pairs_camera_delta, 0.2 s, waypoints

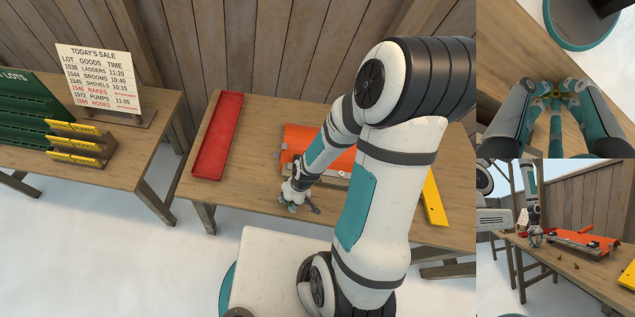R 207 168 859, 0 53 85, -93 -31 20, 12, tips 0 -21 147, 20 -6 146, 8 9 147, -6 8 147, -11 -4 147. Base. Camera 833, 0 -53 -85

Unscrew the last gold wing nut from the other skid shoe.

position x=+0 y=+1 z=+1 rotation rx=-0.1 ry=+0.0 rz=+0.0 grip=+1 thumb thumb_x=+0 thumb_y=-1 thumb_z=+0 index index_x=+1 index_y=+0 index_z=+0 middle middle_x=+1 middle_y=+1 middle_z=+0 ring ring_x=+0 ring_y=+1 ring_z=+0 little little_x=-1 little_y=+0 little_z=+0 | base forward=+0 left=+0 turn_left=+0.0
